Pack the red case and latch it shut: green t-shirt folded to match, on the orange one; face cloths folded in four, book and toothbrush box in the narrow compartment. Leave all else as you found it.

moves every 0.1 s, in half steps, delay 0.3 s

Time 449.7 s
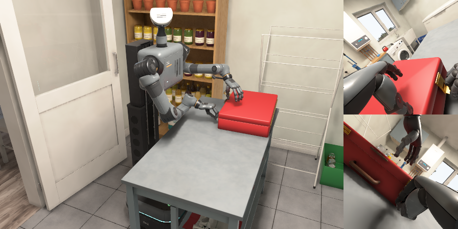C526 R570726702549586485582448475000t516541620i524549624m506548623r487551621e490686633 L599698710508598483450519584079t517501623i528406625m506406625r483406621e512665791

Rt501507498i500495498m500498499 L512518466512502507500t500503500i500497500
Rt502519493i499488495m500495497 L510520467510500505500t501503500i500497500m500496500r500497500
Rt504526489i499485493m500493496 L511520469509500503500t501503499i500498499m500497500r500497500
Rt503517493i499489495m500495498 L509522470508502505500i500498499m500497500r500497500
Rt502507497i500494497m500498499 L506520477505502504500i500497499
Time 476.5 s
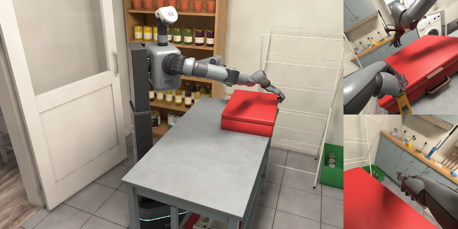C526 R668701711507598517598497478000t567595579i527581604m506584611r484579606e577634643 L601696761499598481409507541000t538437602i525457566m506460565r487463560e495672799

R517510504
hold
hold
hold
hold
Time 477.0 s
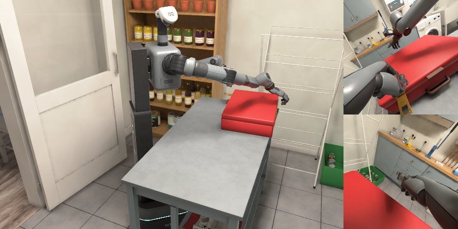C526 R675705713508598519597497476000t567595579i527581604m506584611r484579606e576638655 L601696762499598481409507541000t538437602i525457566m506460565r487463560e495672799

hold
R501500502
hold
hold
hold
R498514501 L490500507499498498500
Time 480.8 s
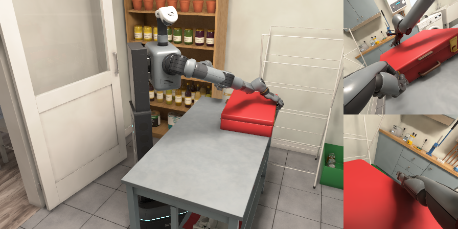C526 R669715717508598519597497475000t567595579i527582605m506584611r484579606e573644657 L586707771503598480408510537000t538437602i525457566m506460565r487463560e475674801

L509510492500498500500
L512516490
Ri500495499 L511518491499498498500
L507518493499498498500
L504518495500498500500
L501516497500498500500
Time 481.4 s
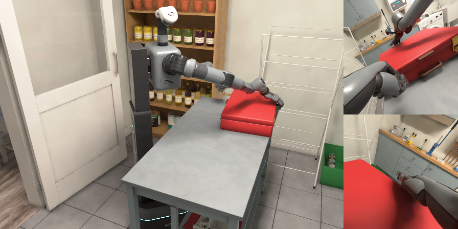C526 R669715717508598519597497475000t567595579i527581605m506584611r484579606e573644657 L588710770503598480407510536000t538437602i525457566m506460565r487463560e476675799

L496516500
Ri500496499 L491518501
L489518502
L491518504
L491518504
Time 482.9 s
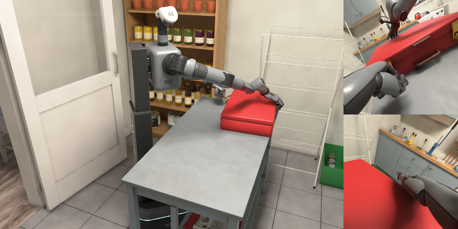C526 R669715717508598519597497475000t567595579i527581605m506584611r484579606e573644657 L587726769504598480407511535000t538437602i525457566m506460565r487463560e474678796

L509518496
Ri500497499 L509516496501500497500
L509514496
L508510495499500498500
L509510496
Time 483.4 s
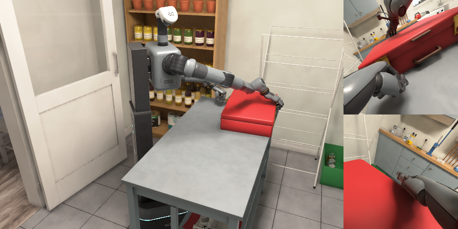C526 R669716717508598519597497475000t567595579i527581605m506584611r484579606e573644657 L589731769504598479407512535000t538437602i525457566m506460565r487463560e476679794

L509508496499500498500
L509508496
L508506497
L508504497
L508502497
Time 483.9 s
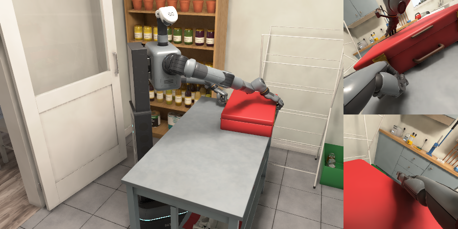C526 R669716717508598519597497475000t567595579i527581604m506584611r484579606e573644657 L591735768506598479407513535000t538437602i525457566m506460565r487463560e479680792

L507502496
L507502496
L505502497
L504502500
L503500498
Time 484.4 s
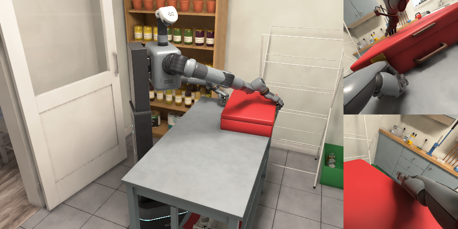C526 R669716717508598519597497475000t567595579i527581604m506584611r484579606e573644657 L594736767506598479407513535000t538437602i525457566m506460565r487463560e481681791

Ri500496500 L502498499
hold
Lm500499501
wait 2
R495500503 L503498498m500499501
R493500504
R493502504 L505498497
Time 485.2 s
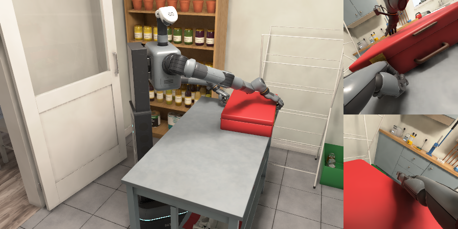C526 R669715717508598519597497475000t567595579i527581605m506584611r484579606e573644657 L595736766506598479407513535000t538437602i525457566m506460564r487463560e482681791

hold
R494502506i499494499 L507498496
R493502507 L508498497
L509498496
R490502507i499493498e505496497 Lm500498503
Re504494495 L508498495
R491504508i499492498 L510498493
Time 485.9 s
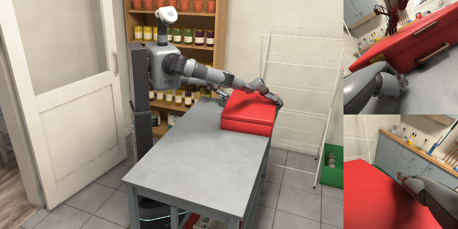C526 R668715717509598519597496475000t567595579i527583605m506584611r484579606e573644657 L595736766507597479407514535000t538437602i525457566m506460563r487463560e483681791

R490504511i499491498
L508498495
R489504512 L510498493m500498504
Ri499490497r500498500 L510498493
R487504513i499489497 L512498492
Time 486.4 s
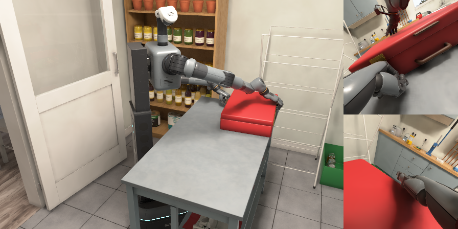C526 R668715716509598519597496475000t567595579i527584605m506584611r484580606e574643656 L596736766507597479407514534000t538437602i525457566m506460563r487463560e483681790

R485504514 L512498492
Ri499488497 L512498492m500497505
R486504519i499487497r500497499 L512498490
R484504520 L512498490i500501499
Ri499486496 L512498490m500497506
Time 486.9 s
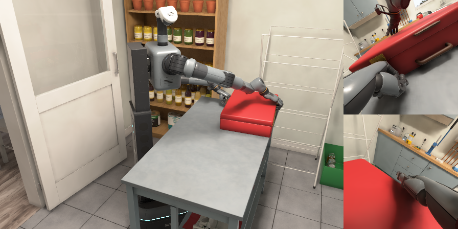C526 R668715716509598519597496474000t567595579i528584605m506585611r484580606e574643655 L597736766508597479407515534000t538437602i525457566m506460563r487463560e484681790

R483506521i499485496 L514498489
R482506524i499484496r500496499 L514498489
R480506525 L516498487m500496506
Ri498483495
R501500502500500500500 L500500500500500500500i500501499
Ri498482495 Lm500495507
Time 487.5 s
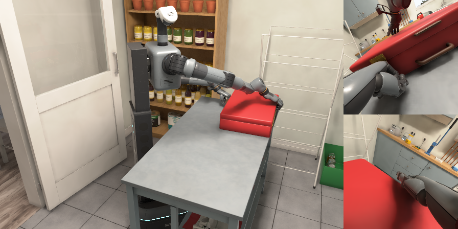C526 R668715715509598519596497473000t567595579i528585605m506585611r484580606e574643654 L598736766508597478407515533000t538437602i525457566m506461563r487463560e484681790

Ri499485495
Rr500501501
Rr500502501
Ri499489496
Ri499490496
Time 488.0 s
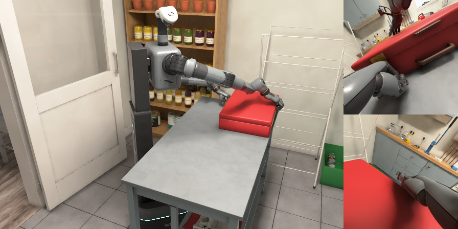C526 R669715714508598519596497472000t567595579i527578604m506585611r484576605e574643655 L597737766510597478407517532000t538437602i525458566m506458567r487463560e483682790

Rr500501500 L499496498
Ri499491496 L493496500m500498503
R492498510i499492497 L488494503m500499501
R494496509 L486492504
R497496507i499495498 L484490505m500501499
R499494503 L481492508
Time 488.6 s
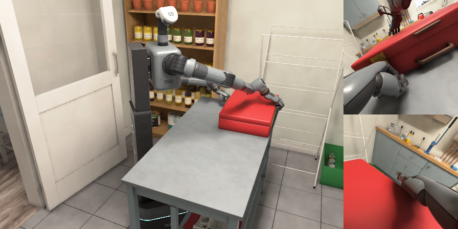C526 R669716714509598519596497472000t567595579i527577604m506585611r484579606e574643655 L596737767509597478407516533000t538437602i525458566m506457568r487463560e482681790

R504494500 L481490508m500502497
R509492499i500499499 L483486506501502502500m500502497
R514490496i500502501 L483482506504502502500
R515490493i500506502 L483478506504504502500
R513488491i501507503 L483474506504504502500
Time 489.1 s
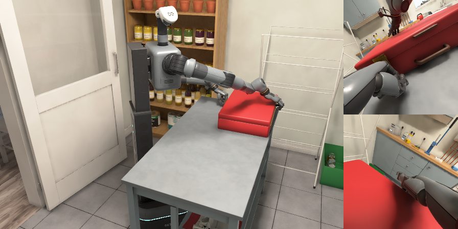C526 R669715714509598519596497473000t567595579i527573602m506585611r484579606e574643655 L592734768509597478407516533000t538437602i525458566m506458567r487463560e478681792

R510486493i500506502 L484472505506502501500
R506478494 L485464503506500501500
R500472496 L484456498506498501500
R495462496 L483448496507496500500
R491456494 L483444492506496498500
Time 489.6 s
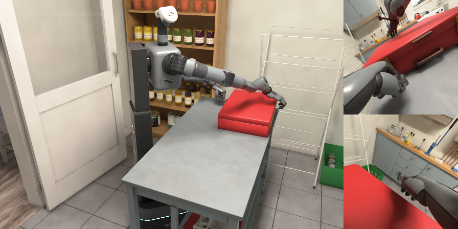C526 R672712713509598519596497473000t567595579i527580605m506585611r484579606e574642657 L588728770507598482408513536000t538437602i525458566m506460565r487463560e474679795

R490454492 L485444491506496498500
R487458492e509470463 L488448493506496498500
R485462491 L490456495506496501500
R482466490 L491462497504498502500
R478468488498498501500 L492466495503498501500
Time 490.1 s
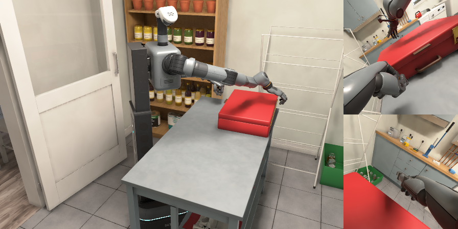C526 R671702712509598519596496473000t567595579i527581605m506585611r484579606e576637649 L584715769508599488407512534000t538437602i525458566m506460565r487463560e470677797

R472468487497496502500 L492466495504498500500
R466468484497496502500 L491468497
R460470483495494503500 L491468497503498501500
R456472483495494503500 L491470497503498501500
R451472484494494502500 L493470497503498501500
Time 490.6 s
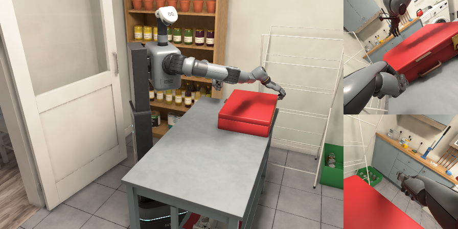C526 R665693709509598518597496474000t567595579i527581605m506585611r484579606e577631638 L581704768508599493406510532000t538437602i525458566m506460565r487463560e470676799

R445472481492492503500e492470455 L495472496503498501500
R441474479493492504500 L493474497503498501500
R435474478492492505500 L494476499503498501500
R433476477491490504500 L496478498503498501500
R427476476491488504500 L496482498
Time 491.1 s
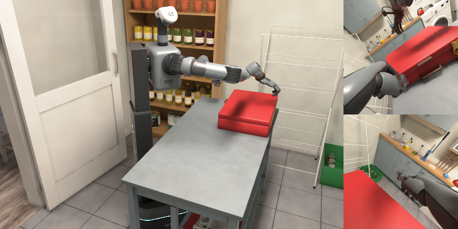C526 R653685703507599513598496480000t567595579i527581605m506585611r484579606e576625625 L579696767508600495405509530000t538437602i525458566m506460565r487463560e470675800

R424478475489488505500 L497486499503498501500
R420478473489488505500e478470459 L497488499e503498501
R422482475490490507500e478470462 L499490498e504500495
R446488483493494504500
L500498500
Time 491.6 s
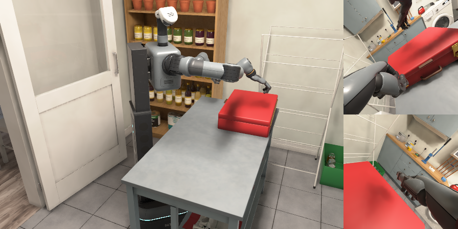C526 R634679696503600505599497489000t567595579i527581605m506585611r484579606e571619613 L578691767508600498404508528000t538437602i525458566m506460565r487463560e471674801

hold
hold
hold
hold
hold
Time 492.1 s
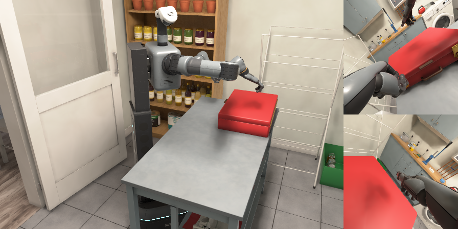C526 R623676692501600500600499494000t567595579i527581605m506585611r484579606e568615607 L578689767507600498404508528000t538437602i525458566m506460565r487463560e472674801

R499500498 L499500498
hold
hold
hold
L500498500t500499500i500502502
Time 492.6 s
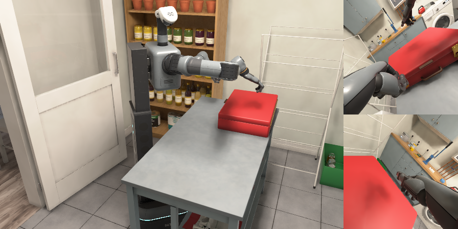C526 R623676692501600500600499494000t567595579i527581605m506585611r484579606e568615607 L578689767507600498404508528000t538437602i525458566m506460565r487463560e472674801

Lt499509508i499506521m500501510r500501503
Lt493534521i500490549m500491537r501502523
Lt490555520i503454557m500463554r499476555
R500498500 Lt484552510i505436541m500441546r496438556
Lt486543500i505446509m500448523r495434536
Lt489524497i503474497m500470505r496453507
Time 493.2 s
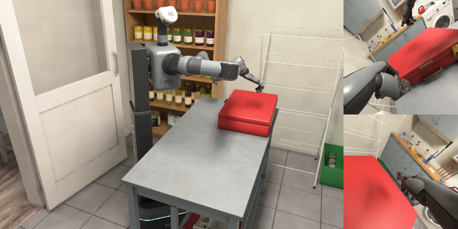C526 R623676692501600500600499494000t567595579i527581605m506585611r484579606e568615607 L578689767507600498404508528000t536460619i523461600m506459590r488467574e472674801

Li501489497m500484499r498481498
Lt497505498m500491499r499492498
hold
Lm500498500
Rt507491506i500503506m500501501
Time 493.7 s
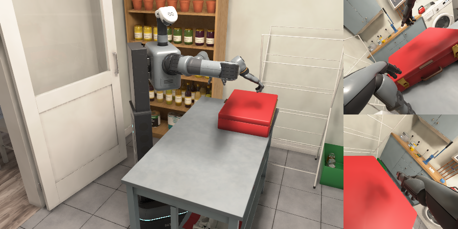C526 R623676692501600500600499494000t567595579i527581605m506585611r484579606e568615607 L578689767507600498404508528096t518511623i529395624m506396625r482396622e472674801

Rt512463524i501512515m500505505r500502503
Rt495433539i501519517m500511509r499513511
Rt458413538i502522510m500518511r498521514
Rt445427522i501511504m500516508r498520510
Rt455457505i500501501m500510504r499515504
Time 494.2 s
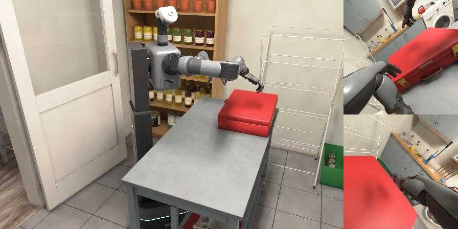C526 R623676692501600500600499494000t577575593i528590617m506588615r484581608e568615607 L578689767507600498404508528096t517513622i529394623m506393624r482394621e472674801

Rt477480497i500499500
Rt490491497
hold
Rt498498499i500500501
hold
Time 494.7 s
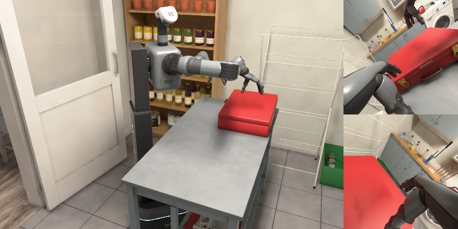C526 R623676692501600500600499494096t520490623i529605624m506607625r482607621e568615607 L578689767507600498404508528096t517513621i529394623m506393624r482394621e472674801

Ri500500501
hold
hold
hold
hold
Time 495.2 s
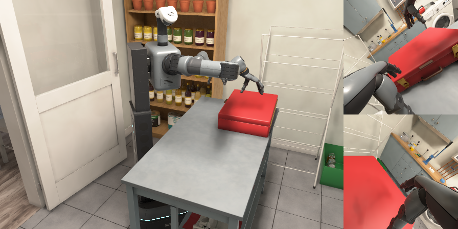C526 R623676692501600500600499494096t517487622i529605624m506607625r482607621e568615607 L578689767507600498404508528096t517513621i529394623m506393624r482394621e472674801

Ri500499501
hold
Ri500501500
Ri500501500
hold
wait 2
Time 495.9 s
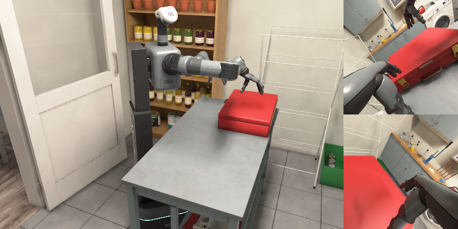C526 R623676692501600500600499494096t517487622i529605624m506607625r482607621e568615607 L578689767507600498404508528096t517513621i529394623m506393624r482394621e472674801

hold
hold
hold
hold
hold
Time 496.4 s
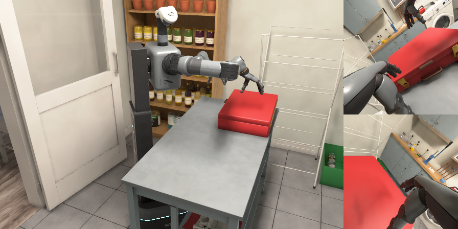C526 R623676692501600500600499494096t517487622i529606623m506607625r482607621e568615607 L578689767507600498404508528096t517513621i529394623m506393624r482394621e472674801

hold
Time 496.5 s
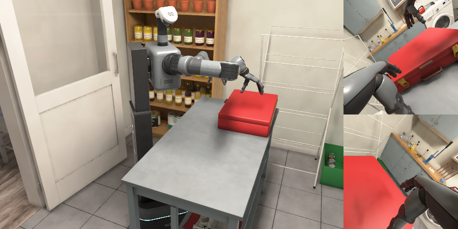C526 R623676692501600500600499494096t517487622i529606623m506607625r482607621e568615607 L578689767507600498404508528096t517513621i529394623m506393624r482394621e472674801

hold
hold
hold
hold
hold
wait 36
done
